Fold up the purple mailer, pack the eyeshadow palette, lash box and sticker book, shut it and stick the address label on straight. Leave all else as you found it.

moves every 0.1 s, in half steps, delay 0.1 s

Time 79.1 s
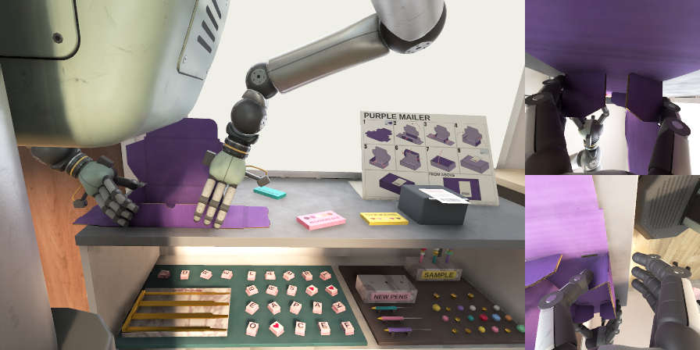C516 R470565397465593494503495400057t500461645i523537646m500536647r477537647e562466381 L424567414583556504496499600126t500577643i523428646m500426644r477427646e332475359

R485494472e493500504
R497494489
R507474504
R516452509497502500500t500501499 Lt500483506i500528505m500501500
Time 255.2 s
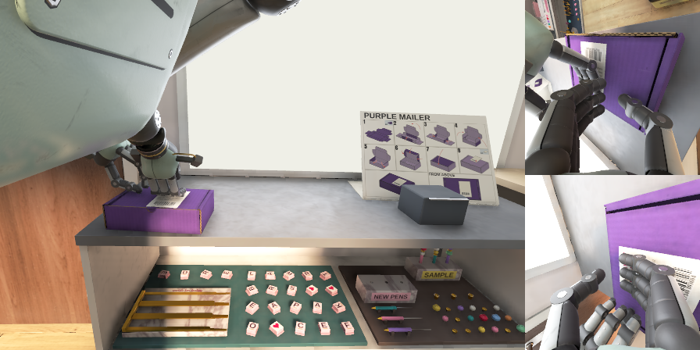C516 R446554418503572569497570428020t500480645i523518647m500518646r477518646e503457368 L426554414564577498423564504018t500517644i523482647m500482646r477482647e351471350

R502504486r500502500
R502504489m500503501
R501504493i500503500r500504500 Lt500512504
Rm500504501r500504501
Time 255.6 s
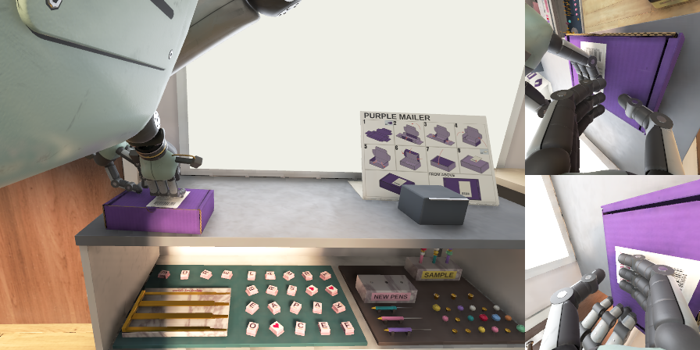C516 R446554416503572570496570428019t500480645i523517646m500517646r477517646e503457368 L426555414564577498423564504018t500517644i523482647m500482646r477482647e351471350

Ri500504501 Lt500513504
R502504489m500504501r500505501
R500504473i500504501m500504501r500505501
R500506462i500504501m500504501
R499506460m500504501
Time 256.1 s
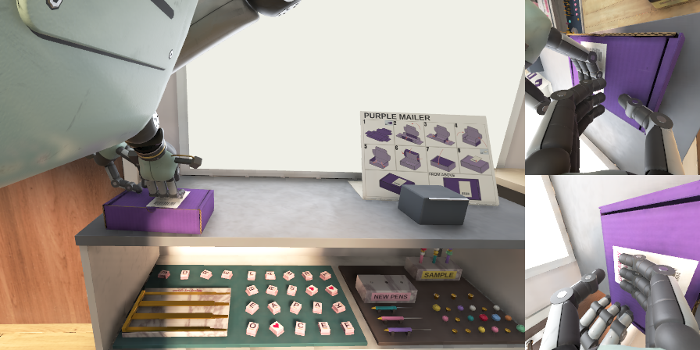C516 R446554413503572570497570428020t500480645i523518646m500518646r477518646e502457367 L427554414564577498423564504018t500518644i523482647m500482646r477482647e351471350

R500506462i500504501 Lt500513503
R501506460m500504501r500505501
R501506460m500505501r500505502 Lt500514503
R500504462i500504501e477496495
